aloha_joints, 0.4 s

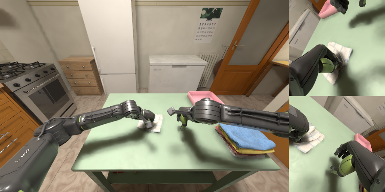R joints 93 55 -91 131 55 -84 83, 437 -179 899, 1 0 -100, 100 -7 1, 39, tips 15 20 124, 21 73 125, 4 74 125, -12 74 121, -28 76 109. L joints 69 27 -76 104 56 -65 30, 475 -15 822, -1 0 -100, -69 73 0, 0, tips 13 -54 120, 22 -47 124, 2 -47 125, -13 -47 121, -28 -49 109. Torso joints 323. Base. Camera 110 1 1308, 81 2 -58, 2 -100 0
[1.209, 0.472, -1.329, 1.820, 0.972, -1.142, 0.519, 0.00, 0.013, -0.054, 0.120, 0.022, -0.047, 0.124, 0.002, -0.047, 0.125, -0.013, -0.047, 0.121, -0.028, -0.049, 0.109, 1.631, 0.952, -1.587, 2.290, 0.965, -1.473, 1.441, 0.40, 0.015, 0.020, 0.124, 0.021, 0.073, 0.125, 0.004, 0.074, 0.125, -0.012, 0.074, 0.121, -0.028, 0.076, 0.109, 0.323, 0.000, 0.000, 0.000]

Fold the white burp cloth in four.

[1.250, 0.480, -1.300, 1.845, 1.012, -1.186, 0.521, 0.00, 0.020, -0.081, 0.102, 0.018, -0.027, 0.113, 0.006, -0.035, 0.118, -0.013, -0.047, 0.121, -0.028, -0.049, 0.109, 1.631, 0.952, -1.587, 2.290, 0.965, -1.473, 1.441, 0.40, 0.014, 0.020, 0.124, 0.021, 0.073, 0.125, 0.003, 0.073, 0.125, -0.012, 0.074, 0.121, -0.028, 0.076, 0.110, 0.323, 0.000, 0.000, 0.000]
